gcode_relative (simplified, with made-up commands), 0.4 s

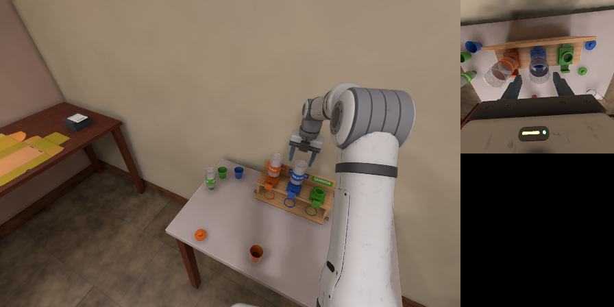R 670 5 292, -1 0 -100, -28 -96 0, 65. Base. Camera 7 165 856, 75 14 -65, 19 -98 0

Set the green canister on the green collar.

G91 G1 X6.1 Y77.6 Z18.3 A-0.1 B0.4 C0.0 S74.0
